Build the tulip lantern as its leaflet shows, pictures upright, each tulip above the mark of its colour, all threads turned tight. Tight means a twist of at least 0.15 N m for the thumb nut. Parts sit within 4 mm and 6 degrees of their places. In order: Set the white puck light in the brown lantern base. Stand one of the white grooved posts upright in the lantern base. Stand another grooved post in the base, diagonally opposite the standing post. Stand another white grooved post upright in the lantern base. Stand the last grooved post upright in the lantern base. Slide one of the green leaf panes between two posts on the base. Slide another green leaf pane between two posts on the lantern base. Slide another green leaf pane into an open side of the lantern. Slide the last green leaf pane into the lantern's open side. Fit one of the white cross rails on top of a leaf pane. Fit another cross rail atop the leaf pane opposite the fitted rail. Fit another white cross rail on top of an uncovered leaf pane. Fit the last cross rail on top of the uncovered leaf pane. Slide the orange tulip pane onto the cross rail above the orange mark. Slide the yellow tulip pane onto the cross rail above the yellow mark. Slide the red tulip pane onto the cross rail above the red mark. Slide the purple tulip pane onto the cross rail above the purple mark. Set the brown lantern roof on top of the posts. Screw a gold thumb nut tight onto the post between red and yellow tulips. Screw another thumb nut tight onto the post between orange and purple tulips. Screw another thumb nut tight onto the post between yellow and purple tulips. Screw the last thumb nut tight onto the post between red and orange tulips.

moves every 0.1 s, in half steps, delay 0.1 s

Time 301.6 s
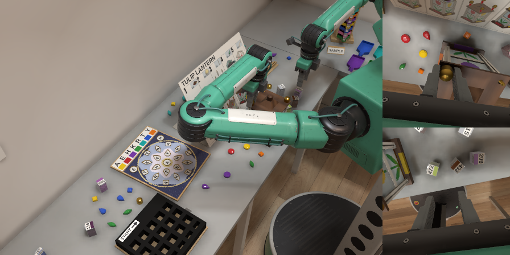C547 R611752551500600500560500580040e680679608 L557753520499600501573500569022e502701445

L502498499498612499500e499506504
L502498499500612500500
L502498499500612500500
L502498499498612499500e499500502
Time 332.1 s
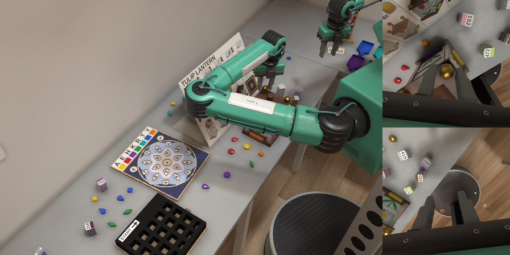C547 R636732569500600500598500522040e719671607 L572752540500600501594499534032e507705474

L501500498499388502500
L502498499500388500500e500490500
L501498498502388501500
L501498498502388501500
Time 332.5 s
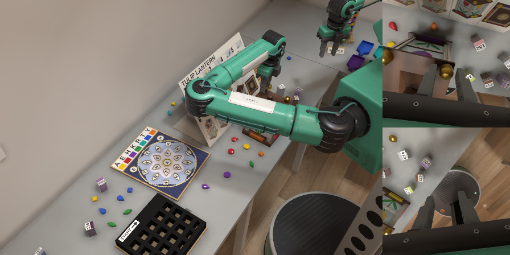C547 R636732569500600500598500522040e719671607 L572752540500600500537500593032e507703474

L501498498500390500500
L501498498500400500500
L502498499500420500500e500492500
L502500499500454500500
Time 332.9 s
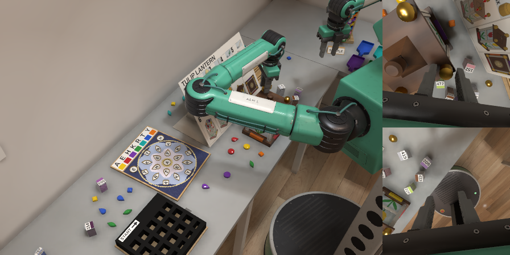C547 R636732569500600500598500522040e719671607 L572752540501600500465500594032e507702474

L502498499500484500500
L501498498
L501498498
hold
hold
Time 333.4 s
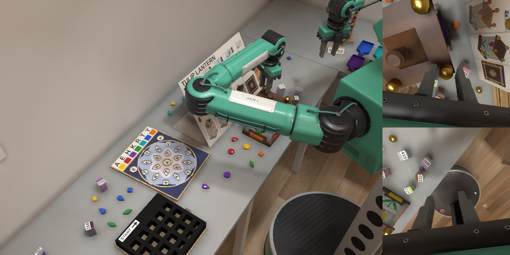C547 R636732569500600500598500522040e719671607 L572752540501600500458500591032e507702474

L501498498500534500468
L501498498500568500500
L501500498500592500500
L501500498500606500500
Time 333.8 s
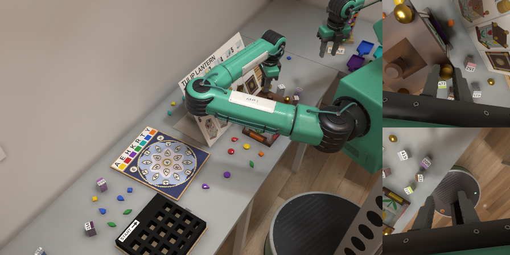C547 R636732569500600500598500522040e719671607 L572752540501600500491500600022e507703474

L501500498500610500500e503504505
L502500499500612500500
L502500499500614500500
L501500498500612500500
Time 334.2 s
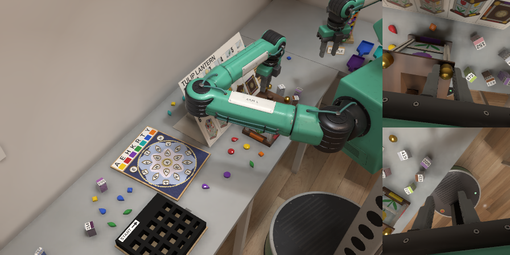C547 R636732569500600500598500522040e719670607 L572752540500600500576500565022e507704474

L501500498500612500500
L501500498500612500500e500502500
L501500498502612501500
L501500498502612501500
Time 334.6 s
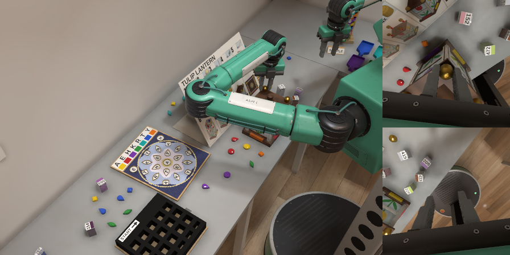C547 R636732569500600500598500522040e719670607 L572752540500600501599500486022e507705474

L501500498500612500500
L501500498500614500500
L501500498500612500500
L501500498500612500500e502504501
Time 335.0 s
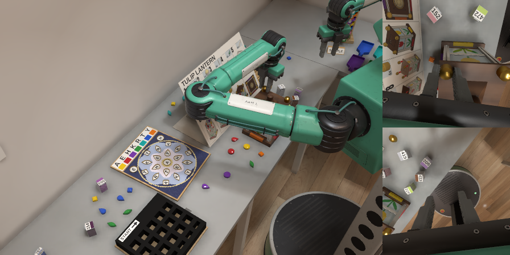C547 R636732569500600500598500522040e719670607 L572752540500600501555501417022e507708474

L502500499500612500500
L502500501500612500500
L500500500500612500500
L501500498500612500500e498502499
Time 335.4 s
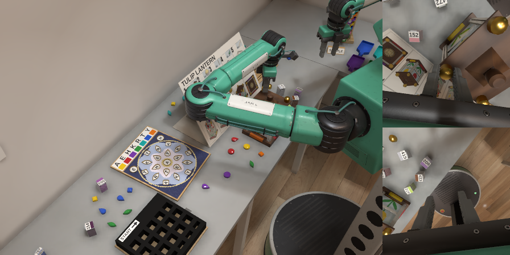C547 R636732569500600500598500522040e719671607 L572752540501600501474501403022e507709474

L501500498502614499500
L502500499501612498500
L502500499500612500500
L502500499500612500500
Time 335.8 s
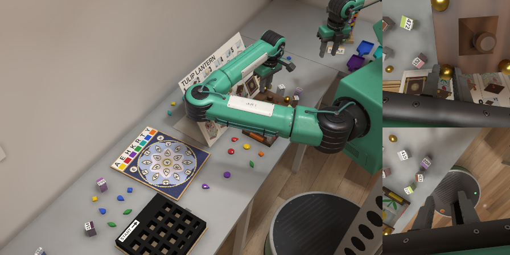C547 R635732569500600500598500522040e719671607 L572752540501600500410501456022e507710474

L502500499501612498500e500504500
L502500499501610498500
L502500499501600498500
L502500499500576500510
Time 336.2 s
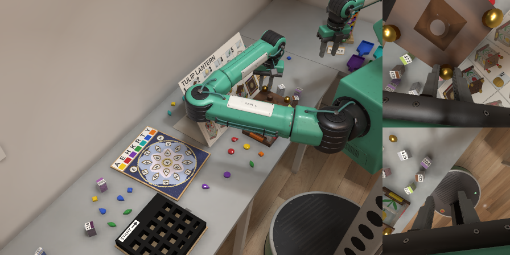C547 R636732569500600500598500522040e719671607 L572752540501600500406501534022e507710475

L502500499500514500509
L501498498501450498500
L501498498501412498500e501492498
L501498498500394500500
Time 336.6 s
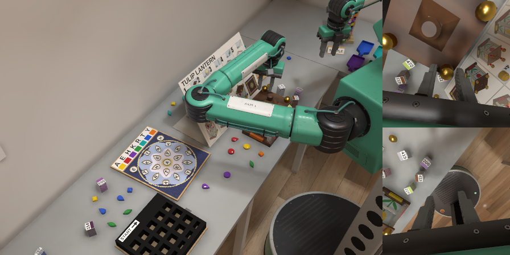C547 R636732569500600500598500522040e719671607 L573752540501600500401501512031e507710474

L500498500502388501500
L501498498500388500500
L501498498500388500500
L501498498500388500500e500492500
